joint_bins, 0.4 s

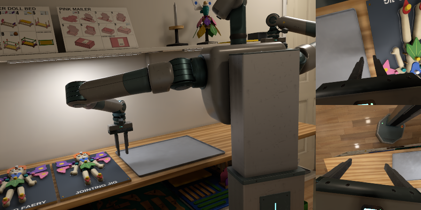R joints 128 72 -96 120 -64 109 -127, 420 -405 1252, 0 0 -100, 0 100 0, 128. L joints 67 75 -91 110 76 -71 48, 475 482 856, 0 0 -100, -20 98 0, 36. Torso joints 772. Base. Camera -920 519 1356, 97 -18 -18, -19 -98 -8

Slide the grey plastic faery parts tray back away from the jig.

128 128 128 128 128 128 128 255 124 123 127 123 125 132 131 71 128 128 128 128
